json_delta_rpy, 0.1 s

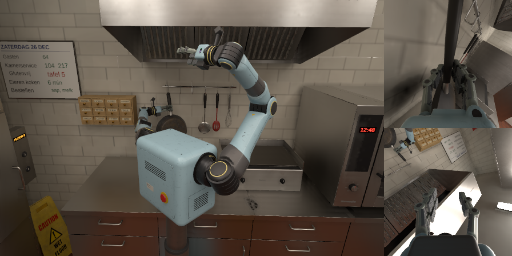R 64 5 934, 6 100 -2, -88 6 47, 49. L 580 759 494, 98 -21 0, -19 -88 43, 18. Camera -564 -697 963, 65 69 -33, 73 -69 1

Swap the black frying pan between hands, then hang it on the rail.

{"right": {"position": {"x": 0.2, "y": 0.5, "z": 0.0}}, "left": {"position": {"x": -0.1, "y": 0.7, "z": -0.2}, "rotation": {"roll": 0.1, "pitch": -0.1, "yaw": 0.3}, "grip": 0.29}}
